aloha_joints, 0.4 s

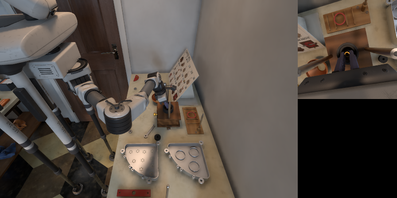R joints 52 96 -98 128 -112 75 79, 693 71 127, 36 0 -93, 0 -100 0, 14. Torso joints 666. Base. Camera 622 -595 786, -5 74 -67, 100 2 -5
[0.914, 1.669, -1.711, 2.231, -1.949, 1.318, 1.384, 0.13, 0.666, 0.000, 0.000, 0.000]

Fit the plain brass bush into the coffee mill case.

[0.912, 1.661, -1.726, 2.228, -1.964, 1.312, 1.387, 0.00, 0.666, 0.000, 0.000, 0.000]
